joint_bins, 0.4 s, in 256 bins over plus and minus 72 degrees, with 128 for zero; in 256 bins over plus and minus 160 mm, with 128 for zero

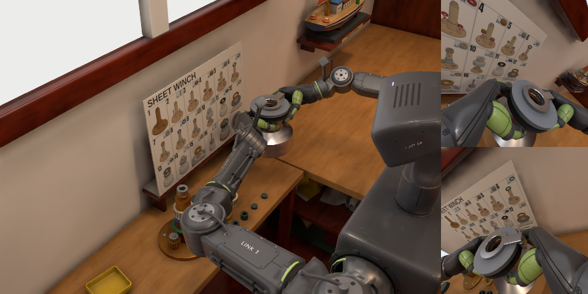R joints 50 86 -52 95 138 -39 18, 500 -355 216, 11 88 -47, 98 -17 -8, 64, tips 10 8 124, 22 89 125, 5 86 125, -10 43 56, -22 41 51. L joints 81 -5 -86 74 40 -30 121, 509 -312 212, -13 -90 -41, -99 12 6, 66, tips 14 -4 124, 22 -85 125, 5 -84 125, -10 -43 56, -22 -41 51. Torso joints 370. Base. Camera -53 669 979, 47 -64 -61, -81 -59 0

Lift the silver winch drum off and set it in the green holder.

111 122 123 122 148 138 95 131 128 128 128 128 128 128 128 128 128 128 128 128 128 128 128 110 126 125 119 108 138 131 136 128 128 128 128 128 128 128 128 128 128 128 128 128 128 128 128 128 128 128
